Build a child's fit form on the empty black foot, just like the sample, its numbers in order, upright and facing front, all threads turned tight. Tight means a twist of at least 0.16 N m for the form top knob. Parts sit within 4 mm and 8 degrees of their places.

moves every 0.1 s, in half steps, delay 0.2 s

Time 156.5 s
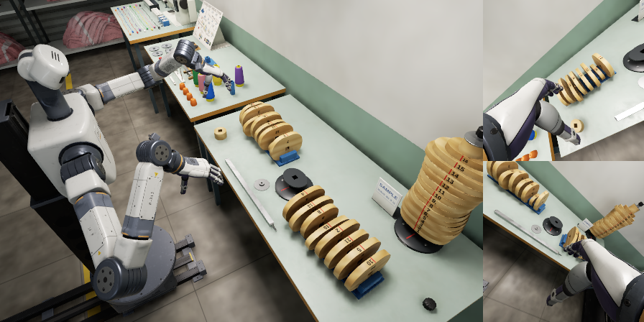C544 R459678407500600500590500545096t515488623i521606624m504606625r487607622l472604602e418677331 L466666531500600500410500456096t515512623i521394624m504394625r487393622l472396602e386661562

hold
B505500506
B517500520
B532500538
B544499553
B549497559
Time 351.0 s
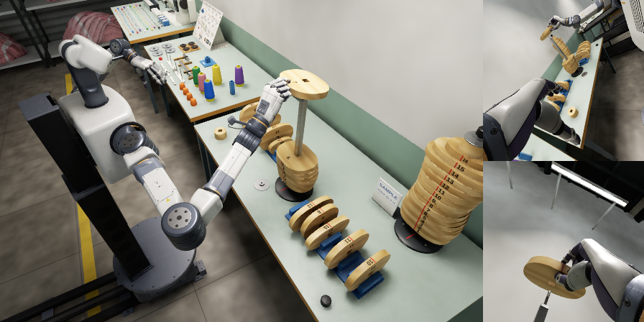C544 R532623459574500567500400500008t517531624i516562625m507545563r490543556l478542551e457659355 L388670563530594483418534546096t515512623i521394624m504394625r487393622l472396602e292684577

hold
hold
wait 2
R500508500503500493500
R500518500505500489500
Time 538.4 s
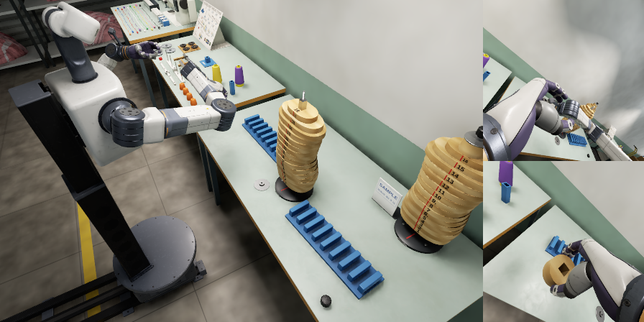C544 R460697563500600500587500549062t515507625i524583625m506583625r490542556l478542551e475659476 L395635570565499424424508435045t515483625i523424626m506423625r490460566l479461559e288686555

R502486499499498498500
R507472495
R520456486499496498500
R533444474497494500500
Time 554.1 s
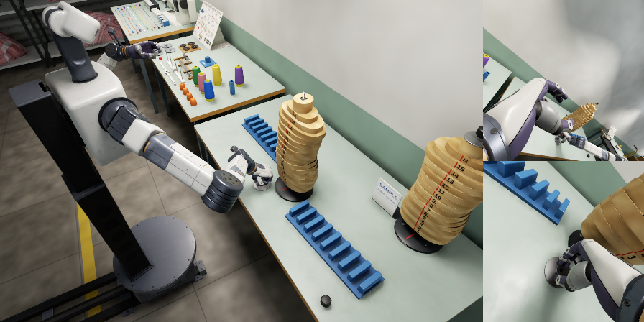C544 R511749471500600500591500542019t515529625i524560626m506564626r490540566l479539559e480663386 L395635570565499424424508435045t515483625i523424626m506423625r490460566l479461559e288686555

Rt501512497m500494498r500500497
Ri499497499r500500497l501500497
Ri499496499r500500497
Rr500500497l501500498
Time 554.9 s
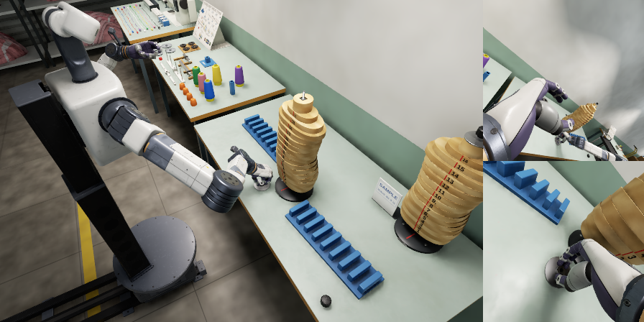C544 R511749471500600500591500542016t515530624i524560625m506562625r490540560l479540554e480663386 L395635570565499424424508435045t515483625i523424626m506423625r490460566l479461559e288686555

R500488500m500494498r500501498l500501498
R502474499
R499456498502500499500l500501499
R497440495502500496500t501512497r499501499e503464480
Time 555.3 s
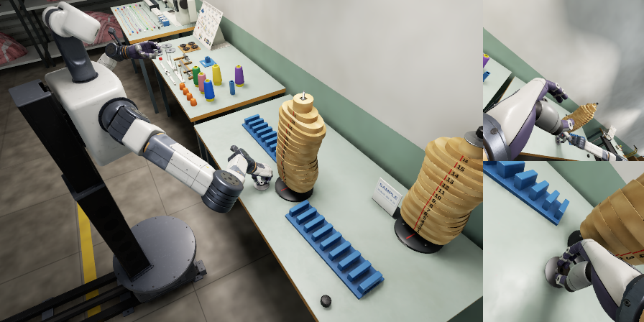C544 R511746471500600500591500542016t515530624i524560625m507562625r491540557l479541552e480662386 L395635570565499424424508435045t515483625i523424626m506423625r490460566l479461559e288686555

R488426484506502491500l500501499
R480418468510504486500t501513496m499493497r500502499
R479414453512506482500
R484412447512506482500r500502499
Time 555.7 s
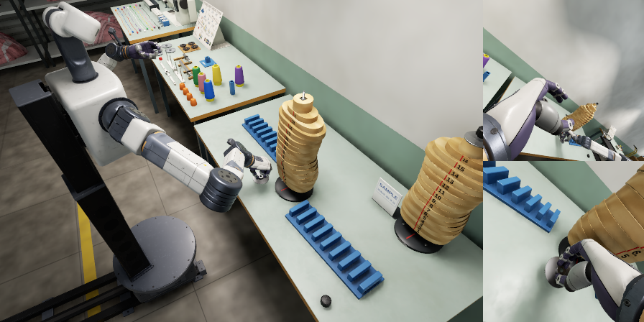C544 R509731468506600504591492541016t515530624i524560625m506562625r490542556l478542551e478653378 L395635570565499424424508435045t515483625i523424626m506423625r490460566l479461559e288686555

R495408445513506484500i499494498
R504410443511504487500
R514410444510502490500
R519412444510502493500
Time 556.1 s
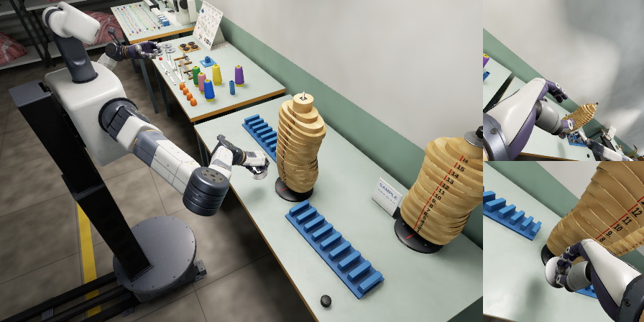C544 R508711456519597513591478536016t516530624i524560625m506562625r490543556l478542551e470636365 L395635570565499424424508435045t515483625i523424626m506423625r490460566l479461559e288686555

R526414447507502495500
R534412448505502497500
R540412452e439436473
R544414454501500502500
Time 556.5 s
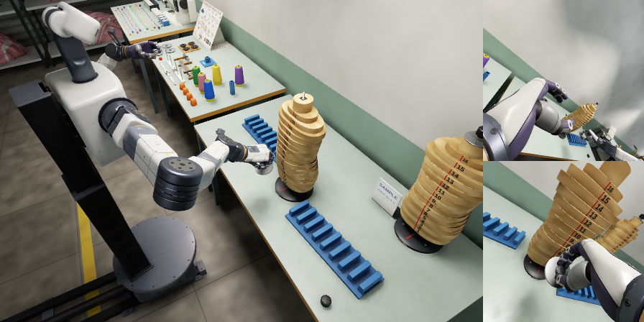C544 R514692445523596518590472533016t516530624i524560625m506562625r490543556l478542551e457617356 L395635570565499424424508435045t515483625i523424626m506423625r490460566l479461559e288686555

R549414458501500504500
R551412461501498504500
R553412467499498506500
R553414472497498507500
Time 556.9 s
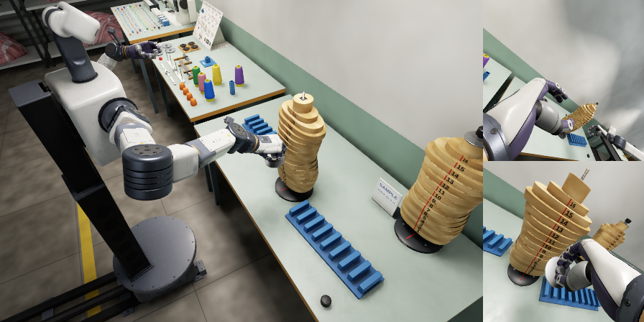C544 R524673435521596518591474533016t516530624i524560625m506562625r490543556l478542551e447603355 L395635569565499424424508435045t515483625i523424626m506423625r490460566l479461559e288686555

R555416481496498508500e495414548
R555418488495498506500e505460528
R557418494495498506500e520504508
R558416498494496509500e536522506
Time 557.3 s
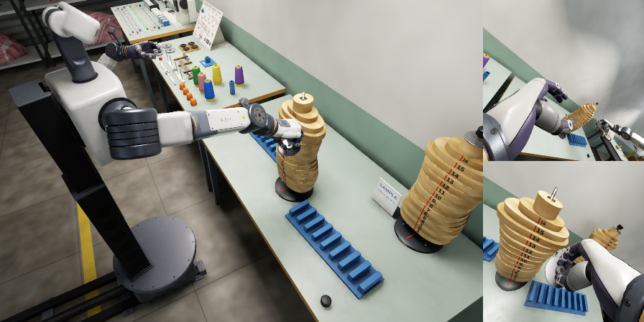C544 R535655431516597515591479535016t516530624i524560625m506562625r490543556l478542551e446588362 L395635570565499424424508435045t515483625i523424626m506423625r490460566l479461559e288686555

R560414509491496511500e553518523
R558416523489496513500t500512497i499495499e563502544
R556420544488496511500e563478568
R550428563488494511500e558456591
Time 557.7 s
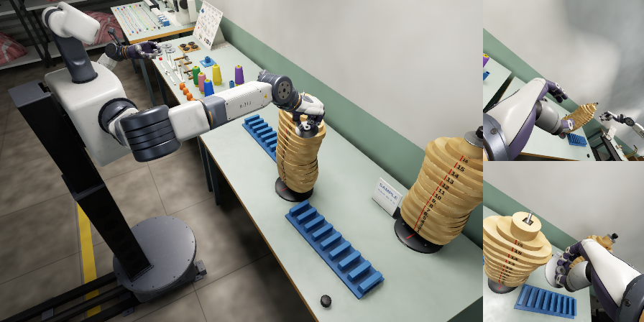C544 R548637432508599509592489539016t515530624i524560625m506562625r490543556l478542551e456591367 L395635569565499424424508435045t515483625i523424626m506423625r490460566l479461559e288686555

R536444582490496507500
R525460597493496505500
R514480596495498503500
R506494581
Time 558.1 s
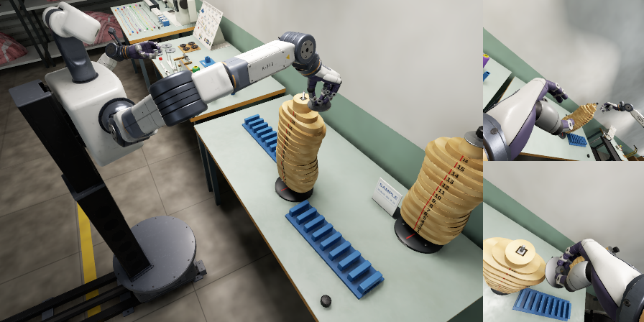C544 R556624448501600502591498542016t515530624i523560625m506562625r490543556l478542551e467581388 L395635570565499424424508435045t515483625i523424626m506423625r490460566l479461559e288686555

R500502559500500500500
R498502536
R498502518
hold
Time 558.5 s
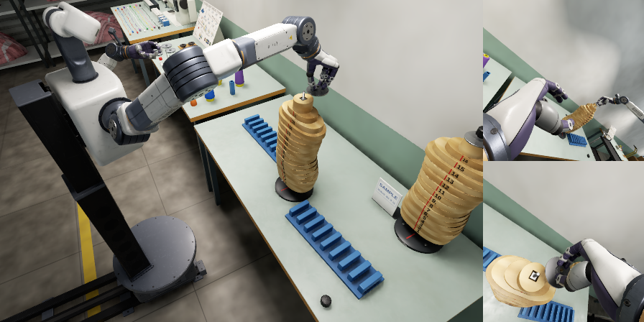C544 R557624462500600500590500543016t515530624i523560625m506562625r490543556l478542551e471578399 L395635570565499424424508435045t515483625i523424626m506423625r490460566l479461559e288686555

hold
hold
hold
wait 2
R488498504498500501500
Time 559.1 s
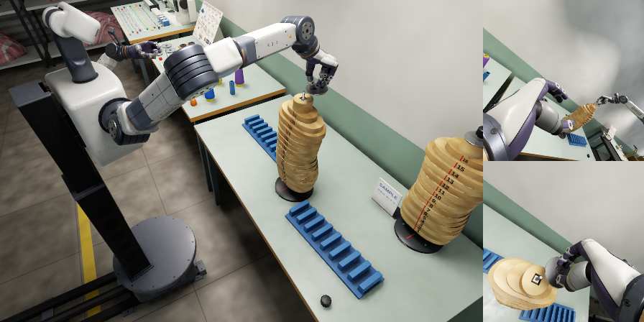C544 R556624463500600501590500543016t515530624i523560625m506562625r490543556l478542551e471578399 L395635570565499424424508435045t515483625i523424626m506423625r490460566l479461559e288686555

R475498510
R466500514e492498486
R463502514e493500483
R471504508
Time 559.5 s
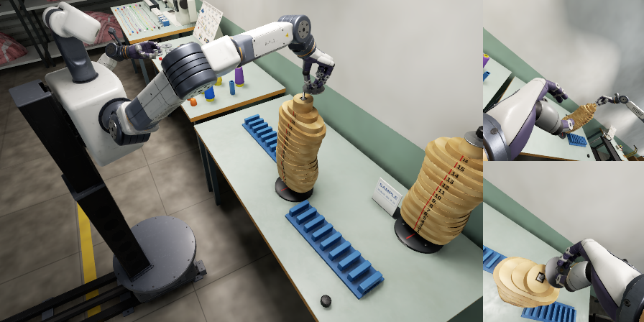C544 R552624464500600500590500543016t515530624i523560625m506562625r490543556l478542551e469577398 L395635570565499424424508435045t515483625i523424626m506423625r490460566l479461559e288686555

R480506507t499512496
R489508505498500501500
R495508503
R498510501
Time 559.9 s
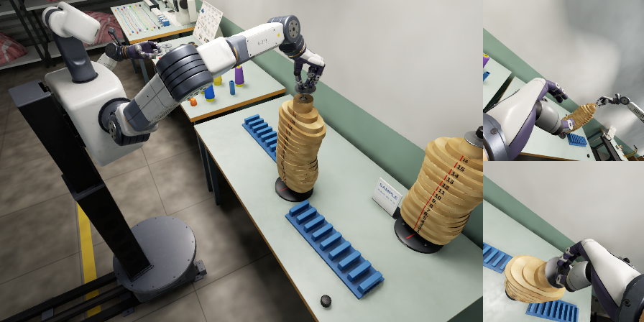C544 R547625466500600500590500543016t514530624i523560625m506562625r490543556l478542551e468576396 L395635569565499424424508435045t515483625i523424626m506423625r490460566l479461559e288686555

R500510500
R502510499
R500510500
R500508500
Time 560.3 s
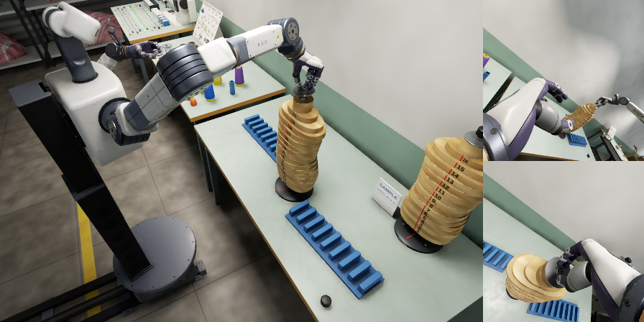C544 R547628466499600499590501543016t514530624i523560625m506562625r490543556l478542551e468577396 L395635570565499424424508435045t515483625i523424626m506423625r490460566l479461559e288686555

R500502500
hold
hold
R500506500
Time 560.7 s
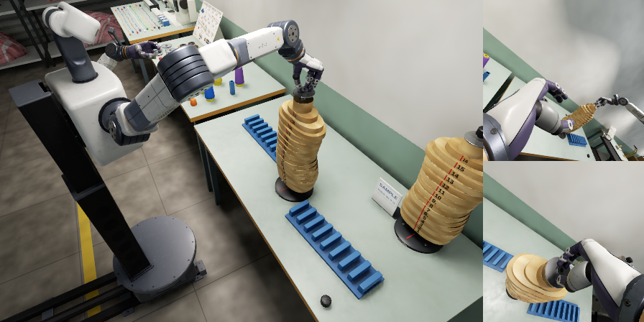C544 R547629466499600499590501543016t514530624i523560625m506562625r490543556l478542551e468577396 L395635570565499424424508435045t515483625i523424626m506423625r490460566l479461559e288686555

R500514500
R500520500t501513497m500492497
R500520500
R499518498
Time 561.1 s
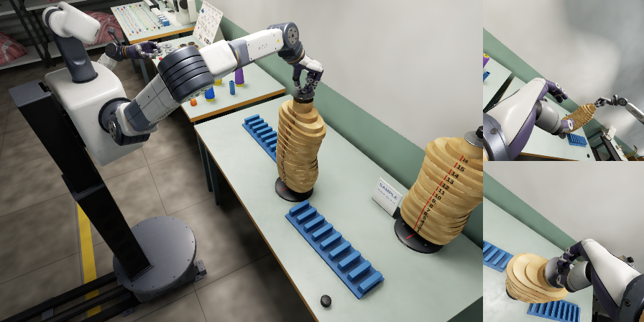C544 R547631466499600499590501543016t514530624i523560625m506562625r490543556l478542551e469578396 L395635570565499424424508435045t515483625i523424626m506423625r490460566l479461559e288686555

R499514498
R500508500
R500504500
hold
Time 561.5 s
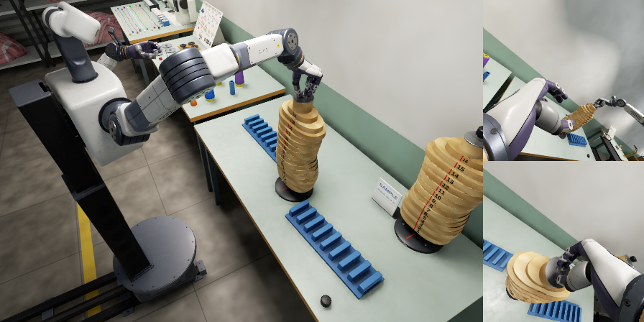C544 R547634466499600499590501543016t514530624i523560625m506562625r490543556l478542551e469578395 L395635570565499424424508435045t515483625i523424626m506423625r490460566l479461559e288686555

hold
Rt501506498i500498499m500496498
Rt500499500i500499500m500499500
Rt500498500i500502500m500502500
Rt500496500i500504500m500504500
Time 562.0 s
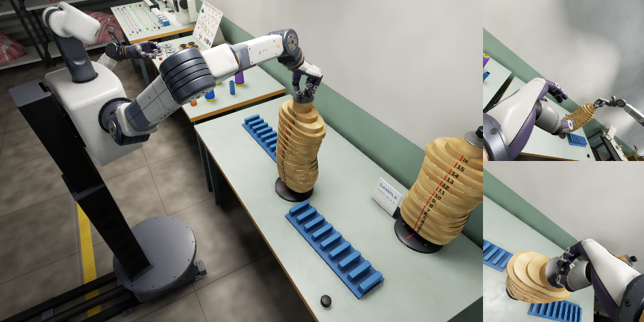C544 R547634466499600499590501543017t515529624i524560625m506562625r490543556l478542551e469578395 L395635570565499424424508435045t515483625i523424626m506423625r490460566l479461559e288686555

Rt500491500i500512500m500511500r500499502l500499501
Rt500487500i500517500m500515500r500496504l501497503
Rt500490500r500499505l500499504
Rt500495500i500509500r500499503l500499503
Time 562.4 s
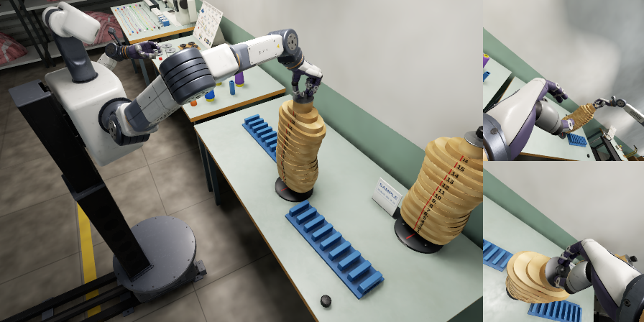C544 R547634466499600499590501543037t515520625i524572625m506573625r490542558l478540552e469578395 L395635570565499424424508435045t515483625i523424626m506423625r490460566l479461559e288686555

Ri500502500r500501504l500499505
Rr500500504
Ri500499500l501500504
Ri500499500r500500502
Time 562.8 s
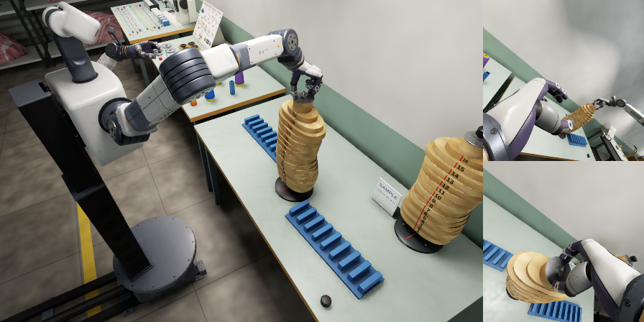C544 R547634466499600499590501543049t515515625i524579625m506579625r490541563l478539558e469578395 L395635570565499424424508435045t515483625i523424626m506423625r490460566l479461559e288686555

R500494500
R500484500r500499501
R500472500
R500466500r500499501
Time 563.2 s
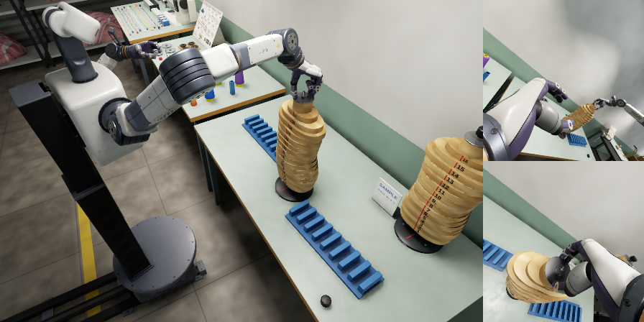C544 R547633466499600499590501543049t515515625i524579625m506579625r490541565l479539560e469578395 L395635570565499424424508435045t515483625i523424626m506423625r490460566l479461559e288686555

R502466499
R500468497500504500500
R504480485500508500500
R509496464500514497500
